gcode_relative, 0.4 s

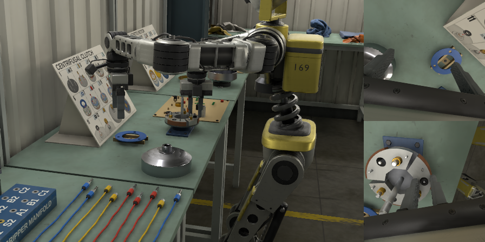R 288 -18 59, 0 0 -100, -94 -35 0, 22. L 467 261 135, 0 0 -100, 50 -86 0, 110. Base. Camera -89 1574 560, 25 -92 -31, -96 -27 3

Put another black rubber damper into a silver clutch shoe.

T1 G91 G1 X0.0 Y0.0 Z6.2 A0.0 B0.0 C0.0 S27.0
